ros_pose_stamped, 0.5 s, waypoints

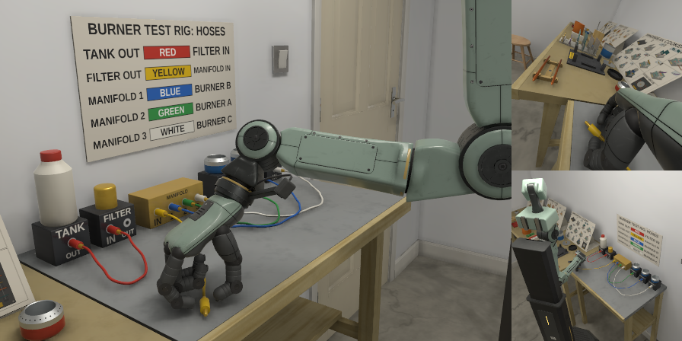R 442 42 6, -6 14 -99, 87 49 1, 16, tips 22 31 129, 23 81 131, 8 53 89, -13 48 79. Base. Camera 304 675 383, 8 -96 -25, -100 -8 -2
pose: {position: {x: 0.4415, y: 0.0418, z: 0.0062}, orientation: {x: -0.502, y: -0.861, z: -0.046, w: 0.064}}
gripper: {position: 0.0160}
thumb: {thumb_x: 0.0223, thumb_y: 0.0315, thumb_z: 0.1289}
index: {index_x: 0.0230, index_y: 0.0806, index_z: 0.1306}
middle: {middle_x: 0.0080, middle_y: 0.0525, middle_z: 0.0894}
ring: {ring_x: -0.0133, ring_y: 0.0480, ring_z: 0.0795}
base: {forward: 0.0000, left: 0.0000, turn_left: 0.000}

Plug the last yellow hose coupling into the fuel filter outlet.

pose: {position: {x: 0.4415, y: 0.0419, z: -0.0022}, orientation: {x: -0.502, y: -0.861, z: -0.046, w: 0.064}}
gripper: {position: 0.0154}
thumb: {thumb_x: 0.0223, thumb_y: 0.0333, thumb_z: 0.1288}
index: {index_x: 0.0230, index_y: 0.0785, index_z: 0.1306}
middle: {middle_x: 0.0080, middle_y: 0.0525, middle_z: 0.0890}
ring: {ring_x: -0.0133, ring_y: 0.0480, ring_z: 0.0796}
